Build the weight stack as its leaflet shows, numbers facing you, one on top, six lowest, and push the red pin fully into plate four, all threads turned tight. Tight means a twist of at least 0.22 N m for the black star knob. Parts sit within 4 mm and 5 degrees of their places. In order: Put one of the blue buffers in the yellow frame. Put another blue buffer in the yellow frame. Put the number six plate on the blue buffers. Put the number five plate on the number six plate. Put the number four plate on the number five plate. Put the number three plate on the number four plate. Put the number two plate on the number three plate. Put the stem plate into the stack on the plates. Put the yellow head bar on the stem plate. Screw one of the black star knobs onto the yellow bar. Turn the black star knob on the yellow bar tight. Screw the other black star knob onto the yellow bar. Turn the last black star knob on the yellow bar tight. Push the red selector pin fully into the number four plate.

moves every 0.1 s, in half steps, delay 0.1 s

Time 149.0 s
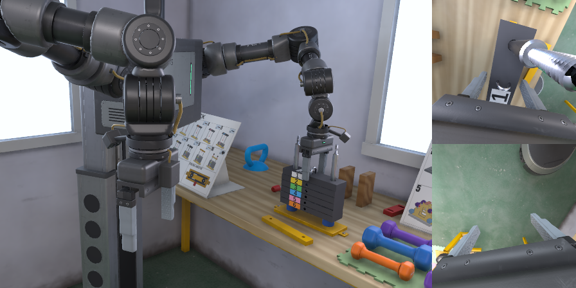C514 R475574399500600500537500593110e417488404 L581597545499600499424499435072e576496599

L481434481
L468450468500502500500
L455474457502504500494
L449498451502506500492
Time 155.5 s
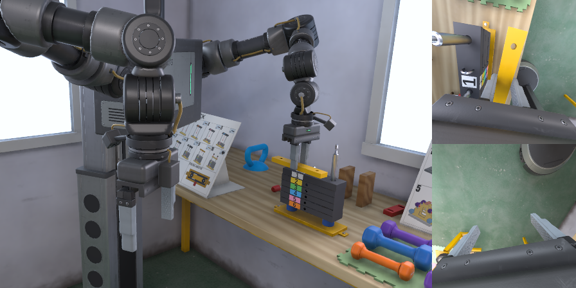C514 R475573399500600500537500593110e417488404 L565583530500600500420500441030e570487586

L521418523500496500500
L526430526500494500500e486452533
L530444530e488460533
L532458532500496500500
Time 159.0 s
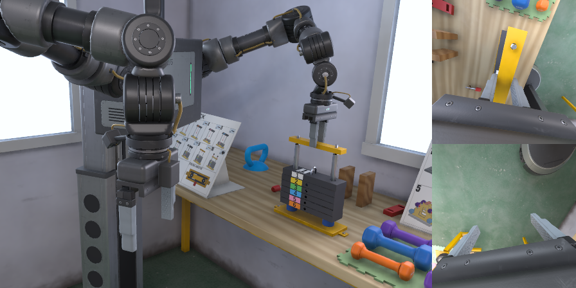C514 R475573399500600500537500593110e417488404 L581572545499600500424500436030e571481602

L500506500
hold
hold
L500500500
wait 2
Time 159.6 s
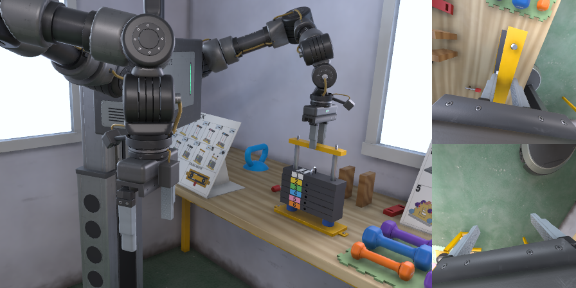C514 R475574399500600500537500593110e417488404 L581573545500600500424500435030e572481602

hold
L500498500
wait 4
L500500500500500500521
hold
hold
hold
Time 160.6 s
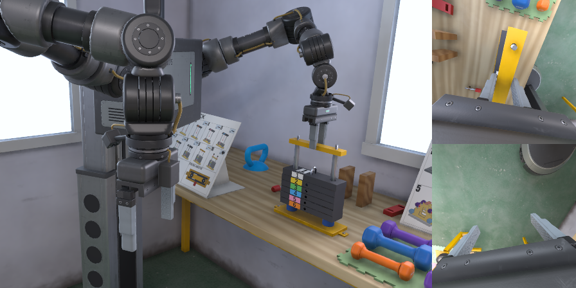C514 R475573399500600500537500593110e417488404 L581573545500600500424500435040e572482601

hold
hold
L498496502
L498490502
L500474500500496500500
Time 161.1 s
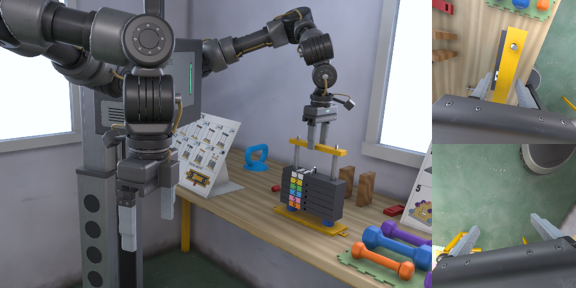C514 R475573399500600500537500593110e417488404 L581573545499600500424500436051e572481601

L500456500500488500500
L500446502500474500500
L502442504500460500500
L507452512500446500500e485468511
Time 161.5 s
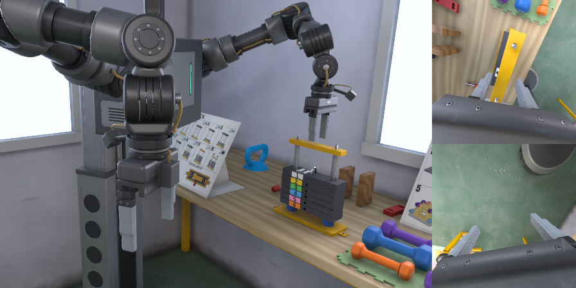C514 R475574399500600500537500593110e417488404 L581565545500600500430500429051e570477603

L511468519500436500500e485468515
L516488529500432500503e491480523
L522502539500432500500e502500530
L527514546500432500500e508514538
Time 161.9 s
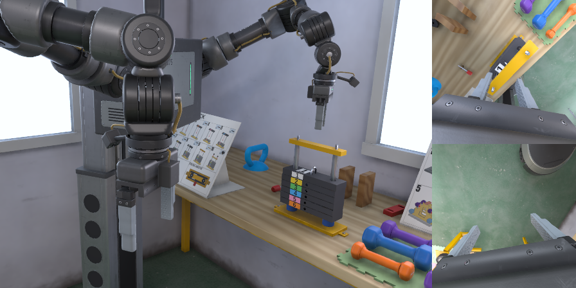C514 R475573399500600500537500593110e417488404 L583558549499600500467500406051e567471606

L529520550500430500500
L529522550500430500500
L531522550500430500500
L529522550500432500500
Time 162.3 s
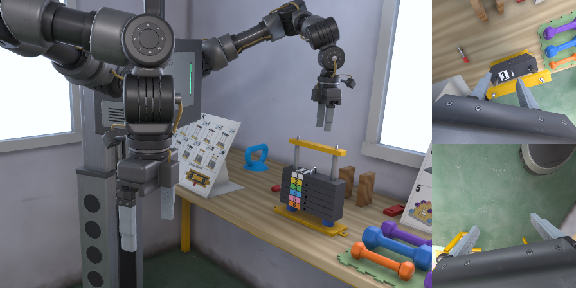C514 R475573399500600500537500593110e417488404 L589562558499600500517500401054e570476615

L529522550502432498500e504514534
L529522550502432500500e498504530
L529520550500430500500e500508532
L527522550500432500500
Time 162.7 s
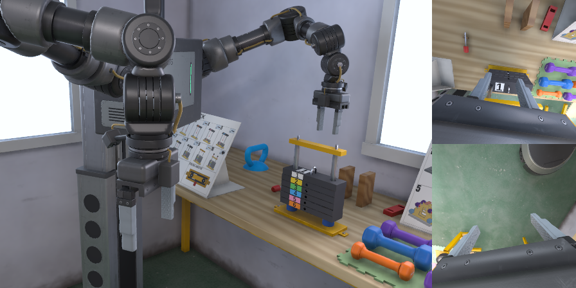C514 R475573399500600500537500593110e417488404 L596566569500600500562500422054e571479622

L529522550500432498500
L531522550500430498503
L529522550500430500500
L529522550500432500500
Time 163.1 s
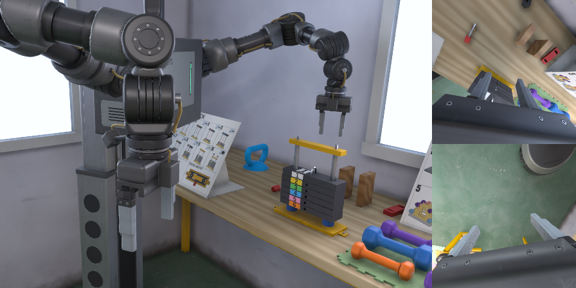C514 R475573399500600500537500593110e417488404 L602571579500600499593500462054e572484630

L529522550502432500500
L529522550502430500500e499520522
L529522550500430500500e499518522
L529522550500430500500
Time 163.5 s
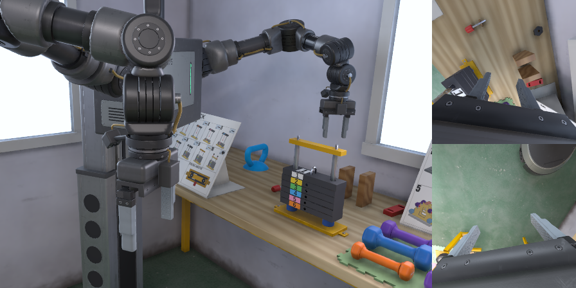C514 R475573399500600500537500593110e417488404 L608576590500600500599500511057e572490636

L529520550500432498500
L529522550500432500500
L529522550500432500500
L529522548500432500503
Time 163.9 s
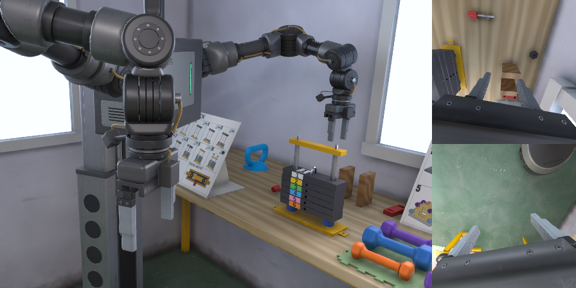C514 R475573399500600500537500593110e417488404 L615580600500600500581500558057e572495641

L529522550500430498500
L529522550502432500500
L527522548502434500500e500518506
L527520544500436500500e500514504
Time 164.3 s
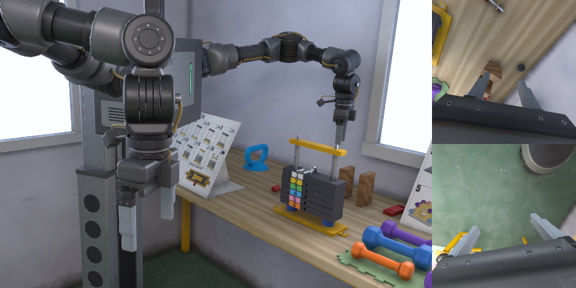C514 R475573399500600500537500593110e417488404 L621585611500600500543500590060e573500644

L527520544500438498500
L525524541500444498500
L520532535500452500500
L516542529500462500500
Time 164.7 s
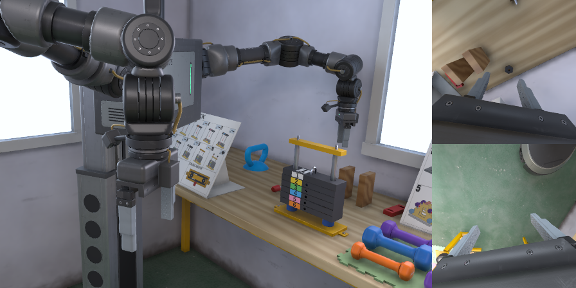C514 R475573399500600500537500593110e417488404 L627590620500600500500500600060e573505644

L513552521500470500500
L509558513500480500500
L506562508500488500500
L506566504
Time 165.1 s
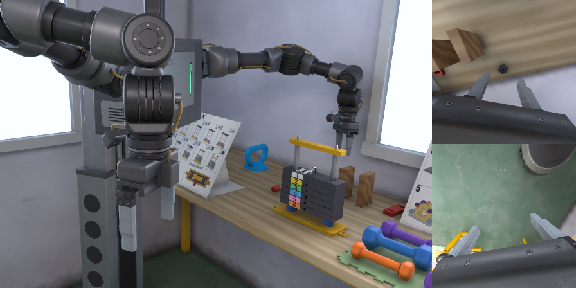C514 R475573399500600500537500593110e417488404 L630600624499600500477500597060e575512642

L508566502
L508558502502500498500
L508548500
L506534500
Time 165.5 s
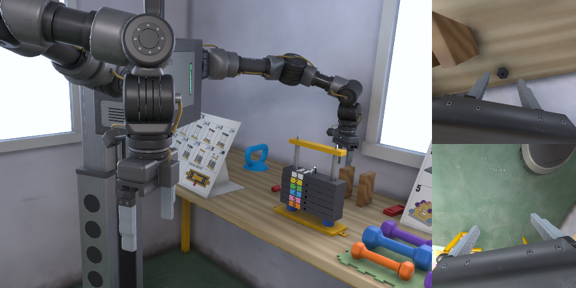C514 R475573399500600500537500593110e417488404 L631614625500600500474500597060e576521638

L504522502
L502510500
hold
hold
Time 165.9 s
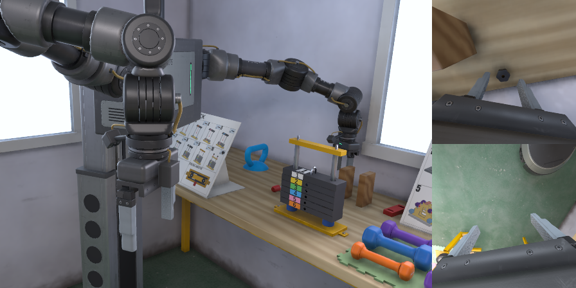C514 R475573399500600500537500593110e417488404 L632619625500600501474499597060e576525635

hold
L500500500
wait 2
L502502502498504500500
L504506504498510500500
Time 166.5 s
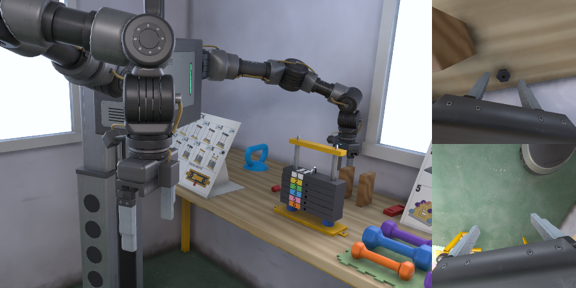C514 R475573399500600500537500593110e417488404 L632619625500600500475500597060e576525635

L510514505500516500500
L514520507500516500500
L512530503500512500500
L508538502500508500500e502534466
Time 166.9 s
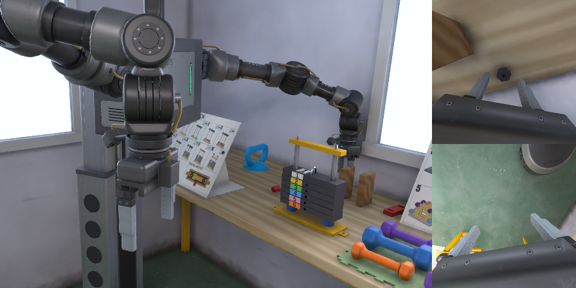C514 R475573399500600500537500593110e417488404 L635622626500600500485500599060e577528631

L506540500e500534468
L502538502500500500500e498534472
L500528500e497528482
L500520500500500500460e497518488
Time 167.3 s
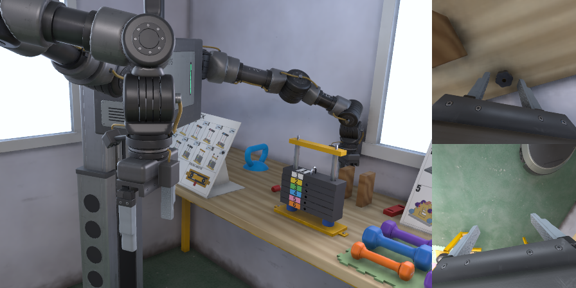C514 R475573399500600500537500593110e417488404 L635630626500600499487500599060e577535625

L500510502500500500460e500510494
L500504500500500500460
L500502500500500500460
L500500500500500500490
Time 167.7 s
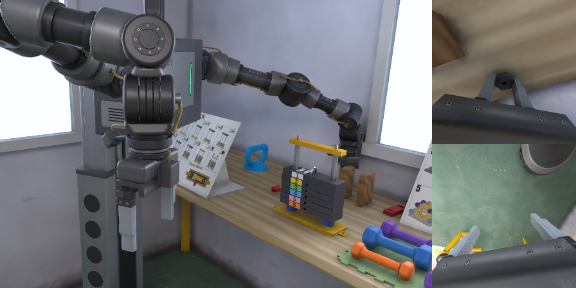C514 R475573399500600500537500593110e417488404 L635632626500600499487500599036e576538623

L500500500500500500490
L500500500500500500490
L496496500
L492492500
L488480501
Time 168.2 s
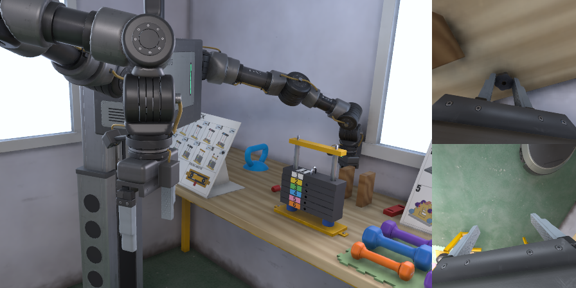C514 R475573399500600500537500593110e417488404 L635632626500600500487500599036e576538624

L482472501
L478464501
L476460501502500500500
L482448501
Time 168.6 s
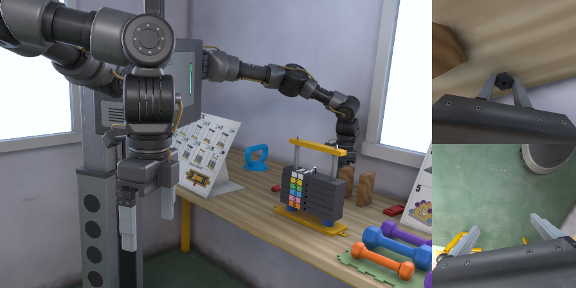C514 R475573399500600500537500593110e417488404 L631626626500600500487500599036e576530634

L488440499
L492438500
L496444500
L500462500
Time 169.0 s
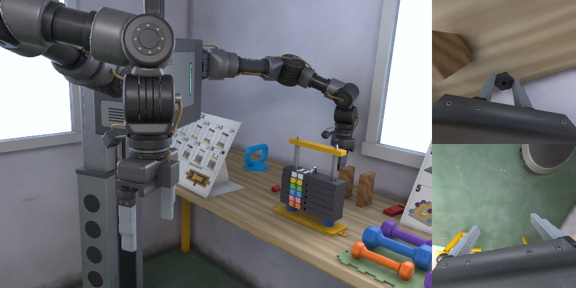C514 R475573399500600500537500593110e417488404 L629614626500600500487500599036e575522642

L500482500
hold
hold
hold
L497492490
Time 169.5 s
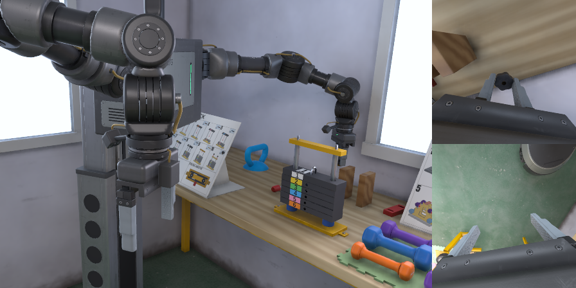C514 R475573399500600500537500593110e417488404 L629610626500600500487500599036e574519643

L493482478500502500500
L487466459500506500500
L480454441500508500500e502464498
L475440425500512500500
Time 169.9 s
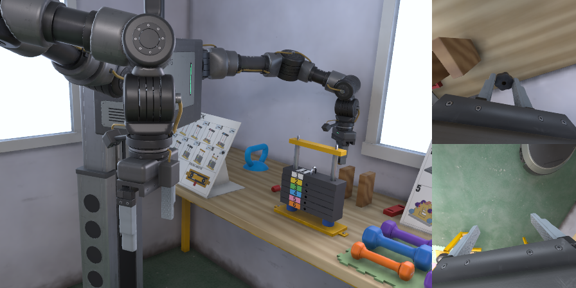C514 R475573399500600500537500593110e417488404 L627607622500600500489500599036e574516643

L473432414500514500500e505448476
L470432410500514500500e504446470
L470430408500514502500e504440460
L470430408498512502500e503440454
